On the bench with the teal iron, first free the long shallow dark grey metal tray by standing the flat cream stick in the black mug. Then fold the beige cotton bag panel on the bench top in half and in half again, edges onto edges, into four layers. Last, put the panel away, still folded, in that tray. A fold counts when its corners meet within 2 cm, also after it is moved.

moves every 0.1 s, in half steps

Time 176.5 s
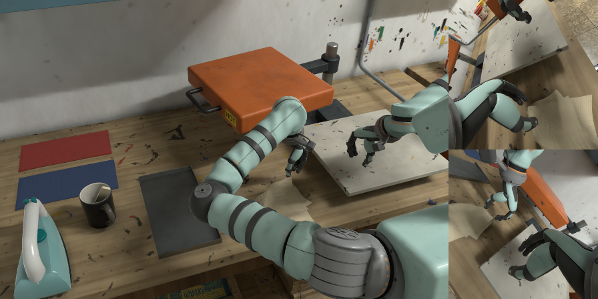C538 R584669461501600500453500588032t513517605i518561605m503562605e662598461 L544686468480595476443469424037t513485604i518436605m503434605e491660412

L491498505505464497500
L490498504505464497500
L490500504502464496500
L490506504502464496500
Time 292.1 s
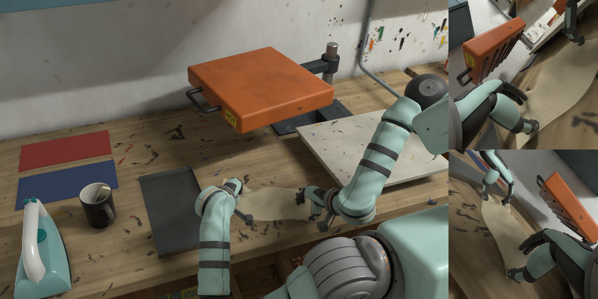C538 R552702448486596525455471584040t512513605i518565605m503566605e611618454 L505702457509593536477537410042t512488604i518434606m503434605e497706358

Lt498501500
hold
L500502500
R506490499 Lt499501500
R511478498
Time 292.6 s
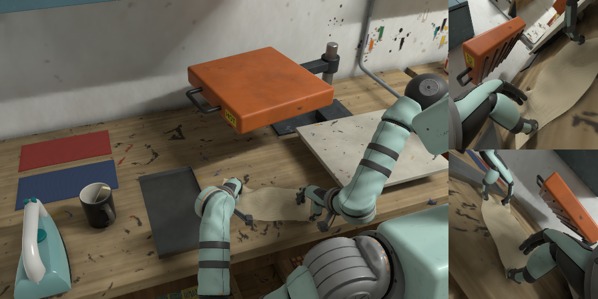C538 R552702448486596525455471584042t512512604i518565605m503566605e611618454 L505702457509593536477537410041t511487604i518434606m503434605e497706358

R514470501t501500500 Lt500502501
R517468504t501502500e514464492
R513478502e507468489
Lt501502500
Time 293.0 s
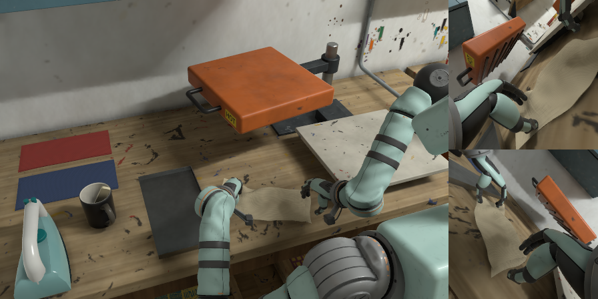C538 R555696448486596526454471584041t512512604i518565605m503566605e614611452 L505702457509593536477537410040t511487605i518434606m503434605e497706358

hold
hold
Lt501502500
R503496501
L503498501t502502500
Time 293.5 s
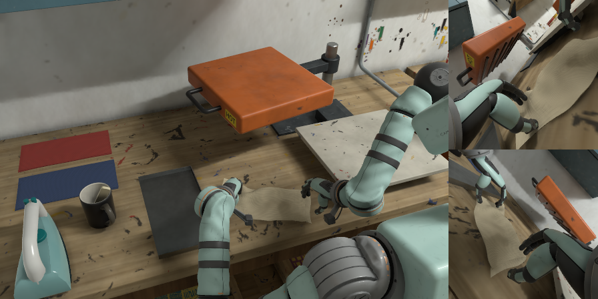C538 R555696448486596526455471584041t512512605i518565605m503566605e614611452 L505702457509593536477537410040t512487604i518434606m503434605e497706358

L502486499500502500500e495498508
R502498499 L494476494498504501500t502502500e485488507
L477472481494510501500t501500500e469470495
L461472470492516502500t499499500e459458487
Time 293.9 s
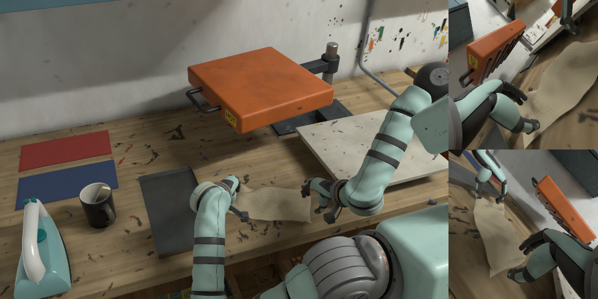C538 R555696449486596526455471584041t512512605i518565605m503566605e614611452 L503698455510594534473535410042t514489605i518434606m503434605e493703358

L453476465490518504500e460454485
L453480465489520505500e465456489
L461482470490518504500t500499500
L470484478492512502500
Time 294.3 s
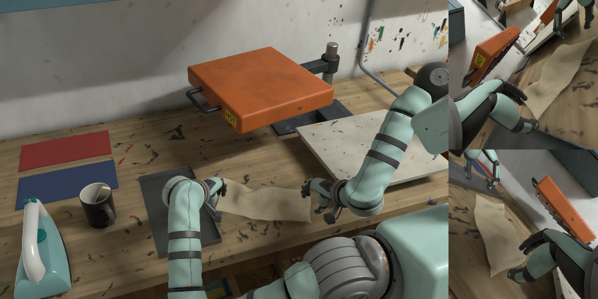C538 R555696448486596526455471584041t512512605i518565605m503566605e614611452 L492694448512596525459528413041t513488605i518434606m503434605e486693355

L485490488497506502500
hold
hold
R502498499497508499500e493498493 L514496501
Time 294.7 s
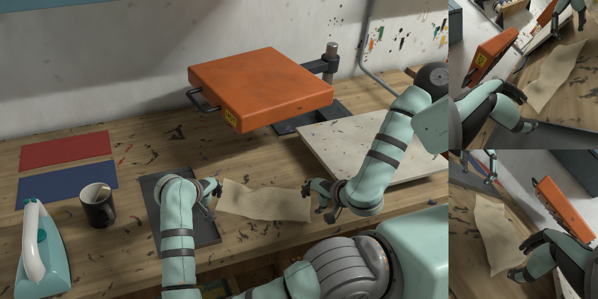C538 R555696448486596526455471584041t512512605i518565605m503566605e614611452 L490693446512596523457526414041t513487605i518434606m503434605e484691354

R504500500494516499500e488492484 L526494500502498499500
R506502501490522499500 L534494502503496498500
R506504501490526499500 L542494503504494500500
R506504501490528499500 L544494503506494499500
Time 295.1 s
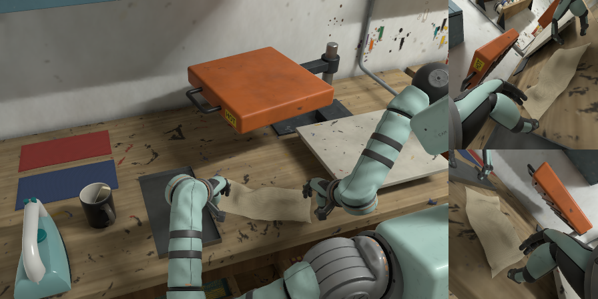C538 R556697449491597521468477592041t512512605i518565605m503566605e612611450 L497693447512596526460528413041t513487605i518434606m503434605e485693354

R506504501487530498500 L544494503505496497500
R506504501487530498500 L544494503505496497500
R506504501489528497500 L543494502504496500500e516520507
R508504502489528497500 L543494502503496498500
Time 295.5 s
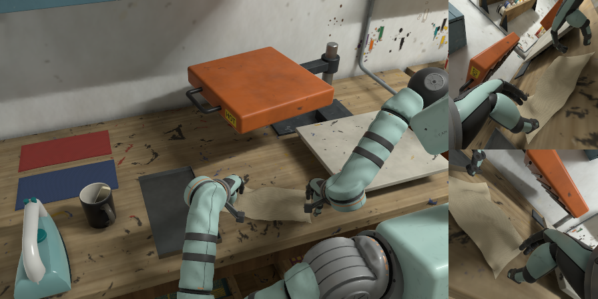C538 R556699449496599514490486599041t512512605i518565605m503566605e610614451 L506692448512595530463532413041t513487605i518434606m503434605e488697354

R508504502490528499500 L544494503505494497500
R506504501490528499500 L544494503506494499500
R506504501487528498500e497524511 L544496503506496499500
R506508501490524499500 L545506501503498498500
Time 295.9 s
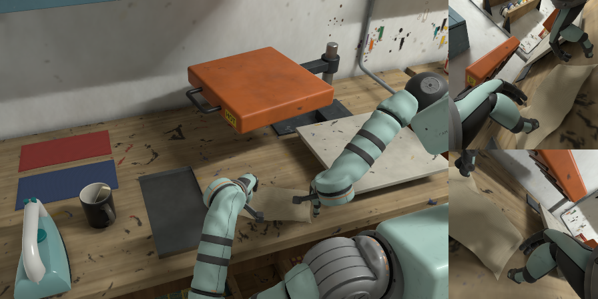C538 R558700449500600505512495599041t512512605i518565605m503566605e610617452 L516692449512593534467536413041t513487605i518434606m503434605e491700356

R506510501493518500500 L545514501503498498500
R504508500 L537520499502498499500e531526500
R503508498500502500500 L527522498e529524498
R502508499 L524520497
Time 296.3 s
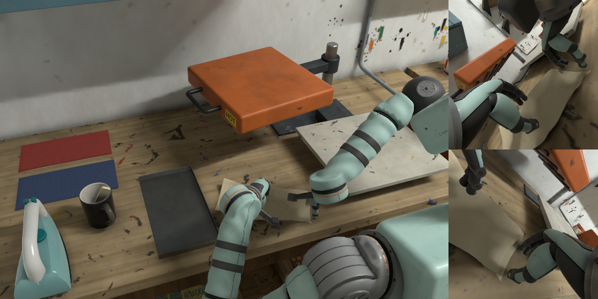C538 R558703450500600502520498598041t512512605i518565605m503566605e609620453 L523696449512593535469537413041t513487605i518434606m503434605e497706356

R502508499 L521518496
L512510500
L504502500
hold
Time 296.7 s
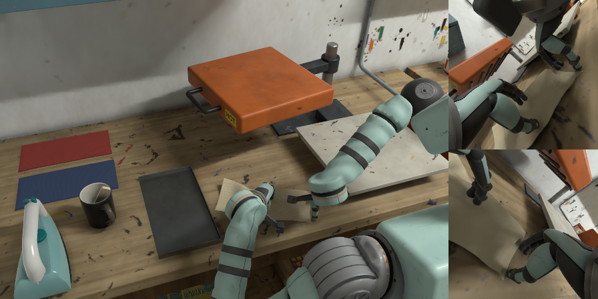C538 R558704450500600502520498598041t512512604i518565605m503566605e609621453 L526699449513593535469537413041t513487605i518434606m503434605e499708355

Rt501501500
hold
L502504499
L503510498
L503510498
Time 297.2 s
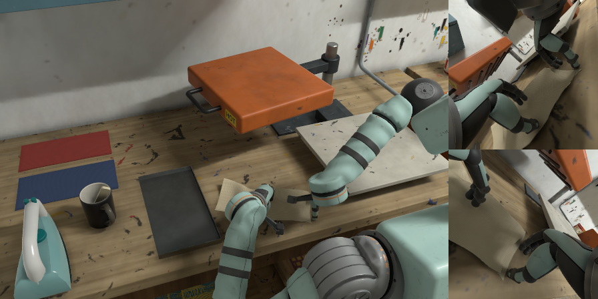C538 R558704450500600502520498598040t513513604i518565605m503566605e609621453 L526701449513593535469537413041t513487605i518434606m503434605e500708354

L503506498
L506502499
L509500499
L511500498t501502500
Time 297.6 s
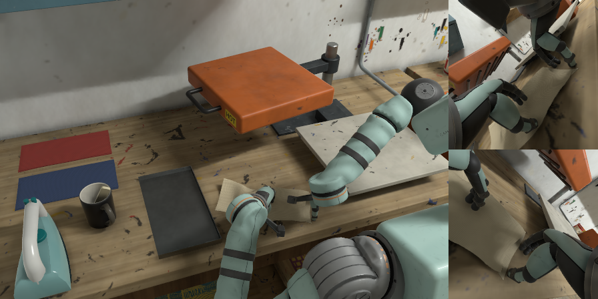C538 R558704449500600502520498598040t513513604i518565605m503566605e609621453 L526702449512593535469537413039t512485604i518434606m503434605e501709354

L511500498
L511500498
L511498498t502504501
L508498498
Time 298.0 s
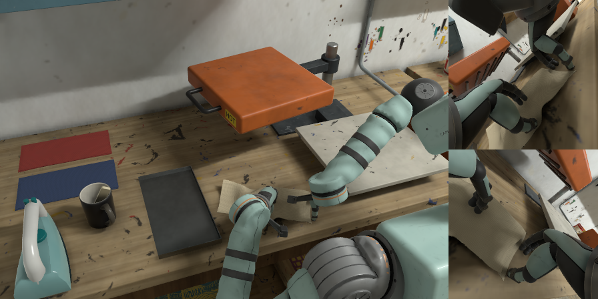C538 R558704449500600502520498598040t513513604i518565605m503566605e609621453 L528702448512593535469537412038t511485604i518434606m503434605e501709354

hold
Lt503504501
Lt503505501
Lt503505500
Lt503506500
R503496501t499497500i500503500m500503500 L504498500
R506482499t499490500i500508500m500508500e509496506 L502484499
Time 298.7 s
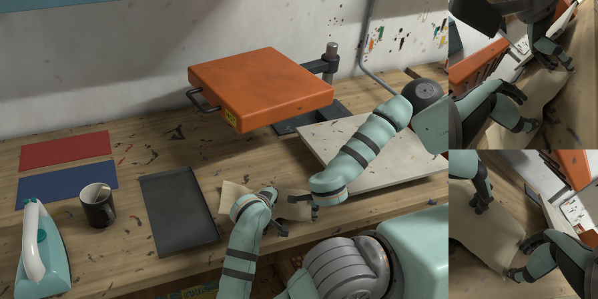C538 R558704450500600502520498598043t513512605i518567605m503567605e609621453 L528701448512593535469537412041t514488605i518434606m503434605e501709354

R508468498500498500500t500488500i500511500m500511500 L499470498t502505500
R503468501500486500500t500492500 L483466496498498501500t499500500e476478510
R497474502500476500500 L466468490495498503500t498497500e471470502
R495476503498470501500 L455470488492498502500e465464496
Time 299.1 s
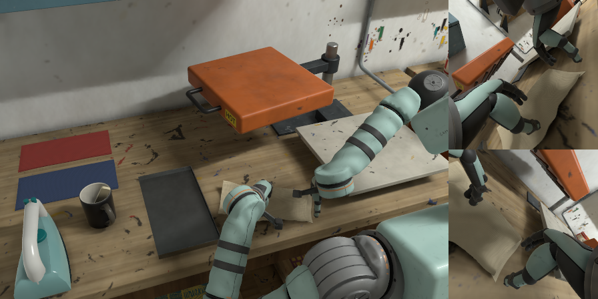C538 R558698450500600502510498599062t512502605i518576605m503576605e612617454 L524696447511594533469535412043t514490605i518434606m503434605e495705355

R491478505497466499500 L450472488492496502500e464462494
R490478506499464498500 L449472489492496502500e465462493
R490478506498464501500 L449472489492496502500
R491480505498464501500 L450474488492496502500
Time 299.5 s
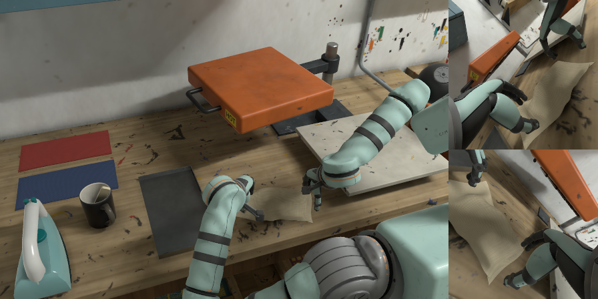C538 R555694451500600501483499599062t512502605i518577605m503577605e618614457 L512690445509596528471529409041t513488605i518434606m503434605e487696353

R489484505498464501500 L454476490493498500500
R484488505500464500500 L460480492493500497500
R480492505500464500500 L464484494494500494500
R476494507498466501500 L467488497493502493500e490486504
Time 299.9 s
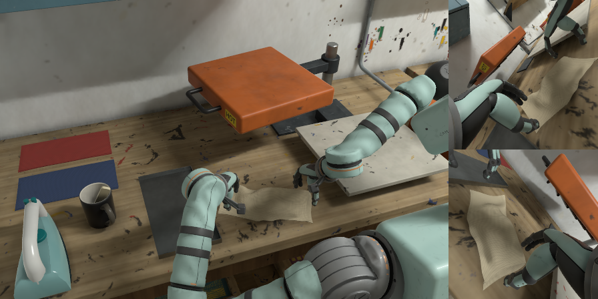C538 R551692453501600500453500588063t512502605i518577605m503577605e622613460 L501686443512597522472524407041t513488605i518434606m503434605e483689351

R475496506498466501500 L470488497493502493500e493488507
R477496505501464502500 L472490496493502493500
R477496505501464502500 L472490496495502491500
R475496506500464500500 L470490497495502491500
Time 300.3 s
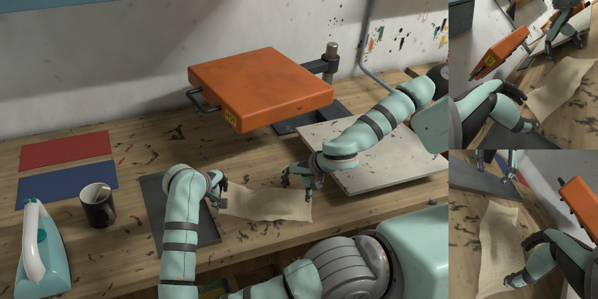C538 R545692454501600500431500572063t512502605i518577605m503577605e625616462 L494684442519597517472522406041t513488605i518434606m503434605e481686352

R476496507500464500500 L470490497493502493500
R476496507499464503500 L470490497493502493500
R475498506499466503500 L470488497495502491500
R475498506501466502500 L472488496495502491500
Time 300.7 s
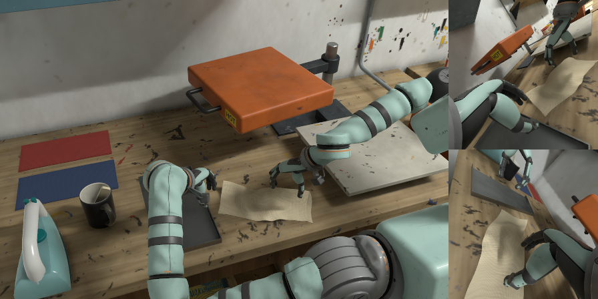C538 R538692456500600500414500550063t512502605i518577605m503577605e626620464 L487683442526596512472519406041t513488605i518434606m503434605e479681353

R473500505500464500500 L474490495493502493500
R465508508498464501500 L483494496
R457516510500468504500 L493496500499500498500
R461518510500474504500 L497496499
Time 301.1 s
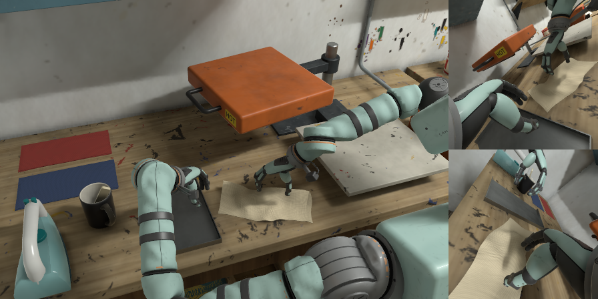C538 R530695458499600500404499527063t512502605i518577605m503577605e623626465 L483682442530595509472518406041t513488605i518434606m503434605e477678354

R471516506501482502500
R485506502501490502500
hold
hold
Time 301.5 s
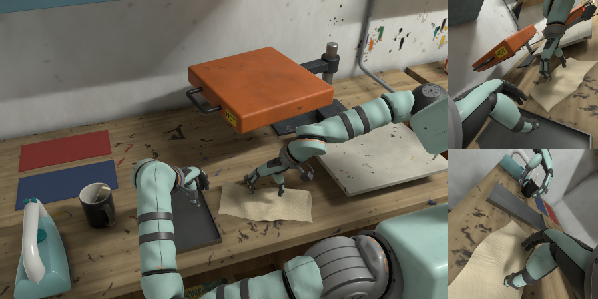C538 R526696459499600500402499520063t512502605i518577605m503577605e620631464 L483682442529595509472518406041t513488605i518434606m503434605e477678354

hold
R500512493500496500500
R498528489500492500500
R499528491500494500500
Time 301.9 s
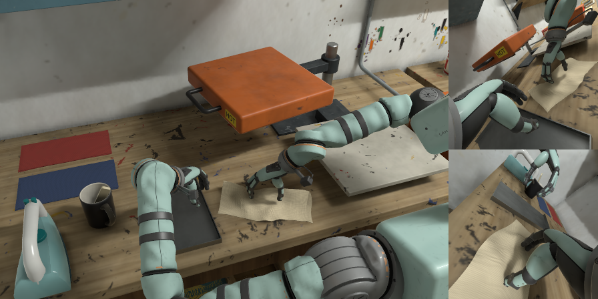C538 R526701458499600500401499516063t512502605i518577605m503577605e619633464 L483682442529595509472518406041t513488605i518434606m503434605e477678354

R503522493500496500500
R504518495
R503514498
hold
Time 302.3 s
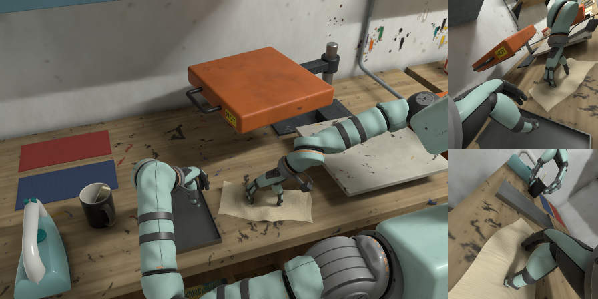C538 R526704457499600500401499515063t512502605i518577605m503577605e619636464 L484682442529595509472518406041t513488605i518434606m503434605e477678354

hold
hold
R506502499t501503500i500497500m500497500
R509502499t501508500i500492500m500492500
R511502498t501512500i500488500m500488500
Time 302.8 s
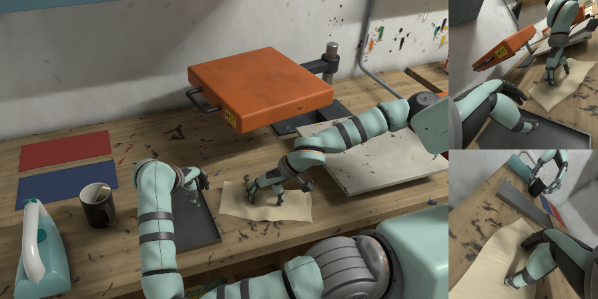C538 R526704457499600500401499515058t512504604i518574605m503575605e619636464 L483682442529595509472518406041t513488605i518434606m503434605e477678354

R511502498t500512500i500488500m500488500
R511502498t500512500i500488500m500488500
R508504498t500511500i500488500m500488500
R508504498t500511500i500488500m500488500
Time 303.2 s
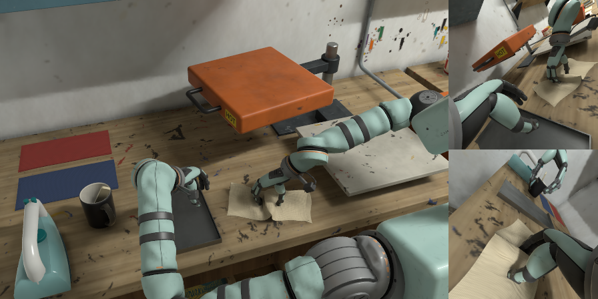C538 R528704457499600500401499515037t512512605i518561606m503562605e620635465 L484682442529595509472518406041t513488605i518434606m503434605e477678354

R509504499t501511500m500488500
R509504499t501512500i500494500m500494500
R509504499t501513500i500496500m500495500
R509506499500500500500t501506499i500495499m500497499
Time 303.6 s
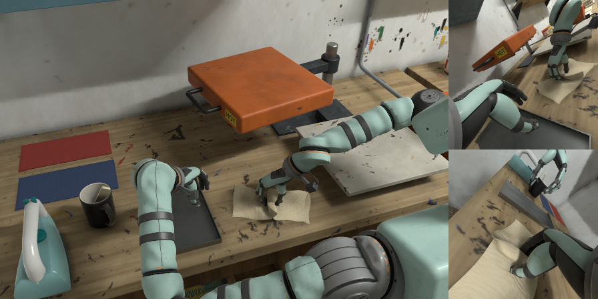C538 R529704457499600500401499515018t512520605i518551606m503551606e621635465 L484682441529595509472518406041t513488605i518434606m503434605e477678354

R509506499t501511496i500490497m501493498
R509506499t501516495i499487496m501492497
R508504498t501514496
R510502496
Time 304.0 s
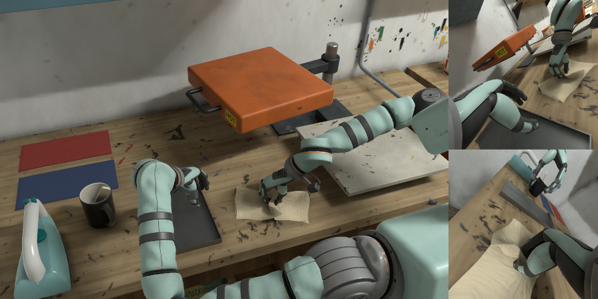C538 R530704457499600500401499515003t512529603i517544604m504545604e622634466 L483682442530595509472518406041t513488605i518434606m503434605e477678354

R512502497m500496499
R513502499
R511504498t502507498i500493498
R508504498t501505498i500494498
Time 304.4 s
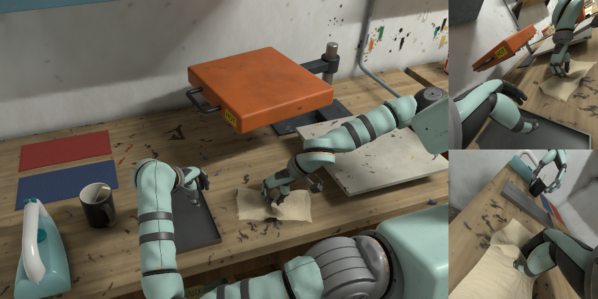C538 R532704457499600500401499515002t512530603i517544605m504545605e623634467 L484682442529595509472518406041t513488605i518434606m503434605e477678354

Rt501503499i500496499m500497499
Rt501502500i500497499
Rt501501501m500498500
Rt501500501i500498500
Rt501500500i500499500
Ri500498500
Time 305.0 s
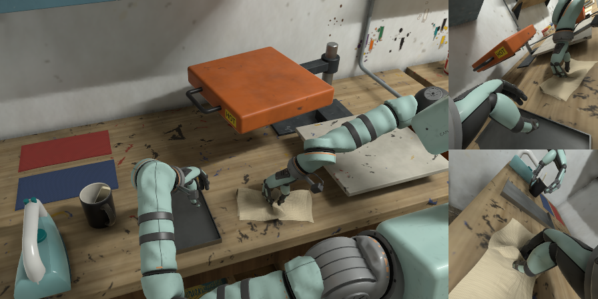C538 R532704457499600500401499515003t512528604i518543605m504545605e624634467 L484682442529595509472518406041t513488605i518434606m503434605e477678354

hold
hold
hold
R504496500
R504486500
